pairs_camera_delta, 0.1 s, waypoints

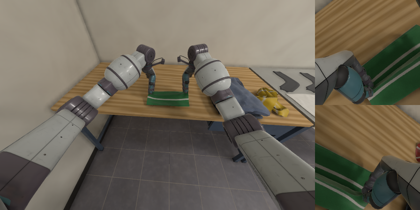R 198 -107 752, -5 97 26, 7 -25 97, 0, tips 19 43 153, 29 55 152, 6 58 153. L -44 -99 753, -4 97 25, -8 24 -97, 0, tips 21 -41 153, 30 -58 153, 7 -56 152. Base. Head 5 45. Camera 1326, 0 -71 -71

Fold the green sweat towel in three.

R: position x=+1 y=-6 z=+12 rotation rx=-2.3 ry=+0.0 rz=+0.0 grip=+1 thumb thumb_x=+6 thumb_y=+29 thumb_z=-11 index index_x=-1 index_y=-13 index_z=-6 middle middle_x=+0 middle_y=-7 middle_z=-3 | L: position x=+0 y=-2 z=+10 rotation rx=+1.8 ry=+0.0 rz=-0.1 grip=+1 thumb thumb_x=+4 thumb_y=-30 thumb_z=-12 index index_x=-2 index_y=+17 index_z=-8 middle middle_x=+0 middle_y=+5 middle_z=-3 | base forward=+1 left=+0 turn_left=+0.0
